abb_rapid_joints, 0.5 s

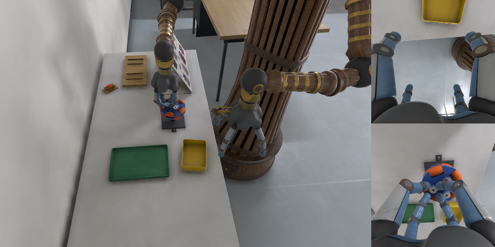R joints 40 42 -84 88 42 -93 -46, 658 -132 133, 0 0 -100, -1 100 0, 27, tips 0 -23 179, 23 0 179, 0 24 179, -23 0 179. L joints 57 46 -86 99 46 -99 127, 642 265 198, 0 0 -100, 0 -100 0, 195, tips 0 110 179, 110 0 179, 0 -110 179, -110 0 179. Torso joints 582. Base. Camera 1257 544 991, -49 -45 -75, -69 72 2
T_ROB_R: MoveAbsJ [39.9,41.8,-83.8,88.2,41.6,-92.6,-46.4], vmax, fine, tool0;
T_ROB_R: g_MoveTo 27.3;
T_ROB_R: Set_thumb [0.0,-23.4,178.7];
T_ROB_R: Set_index [23.0,0.3,179.0];
T_ROB_R: Set_middle [0.4,23.5,179.2];
T_ROB_R: Set_ring [-23.2,0.1,178.6];
T_ROB_L: MoveAbsJ [57.1,45.5,-86.3,98.9,46.0,-98.7,126.8], vmax, fine, tool0;
T_ROB_L: g_MoveTo 195.4;
T_ROB_L: Set_thumb [0.0,109.7,178.8];
T_ROB_L: Set_index [109.8,0.0,178.8];
T_ROB_L: Set_middle [0.0,-109.8,178.8];
T_ROB_L: Set_ring [-109.9,0.0,178.8];
Set_torso [582.1];
Set_base [0.0,0.0,0.0];

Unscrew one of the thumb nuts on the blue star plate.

T_ROB_R: MoveAbsJ [35.9,32.0,-69.4,88.2,30.1,-99.0,7.6], vmax, fine, tool0;
T_ROB_R: g_MoveTo 27.6;
T_ROB_R: Set_thumb [0.0,-23.6,178.5];
T_ROB_R: Set_index [22.8,0.3,179.0];
T_ROB_R: Set_middle [0.3,23.4,179.2];
T_ROB_R: Set_ring [-23.3,0.1,178.6];
Set_base [0.2,0.1,0.0];
